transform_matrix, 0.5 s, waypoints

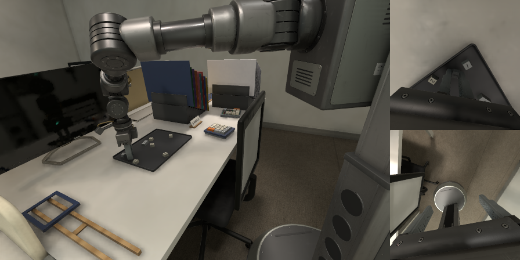R 351 -163 1034, 0 0 -100, 0 -100 0, 110. L 249 727 767, 0 0 -100, 99 14 0, 18. Camera -436 486 1184, 90 -4 -43, -7 -100 -6
right matrix: 1.000 0.000 0.000 0.351 0.000 -1.000 0.000 -0.163 0.000 0.000 -1.000 1.034; gripper: 0.110
left matrix: -0.136 0.991 0.004 0.249 0.991 0.136 0.001 0.727 0.001 0.004 -1.000 0.767; gripper: 0.018

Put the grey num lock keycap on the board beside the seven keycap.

left matrix: -0.075 0.997 0.004 0.250 0.997 0.075 0.001 0.717 0.001 0.004 -1.000 0.794; gripper: 0.015
